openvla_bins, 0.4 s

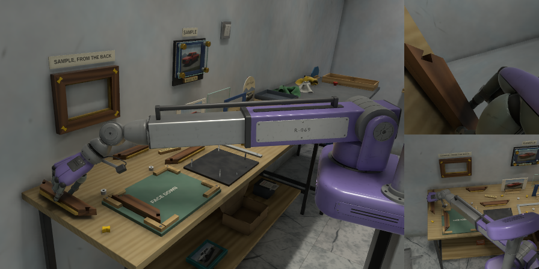R -398 174 968, -47 70 53, -57 22 -79, 11, tips 15 24 122, 15 69 123, 7 33 73, -8 29 66, -17 31 59. Base. Camera 578, 6 -93 -37

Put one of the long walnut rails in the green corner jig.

130 99 117 128 128 128 0 127 127 128 128 130 128 128 128 128 129 128 128 128 128 128 128 128 128
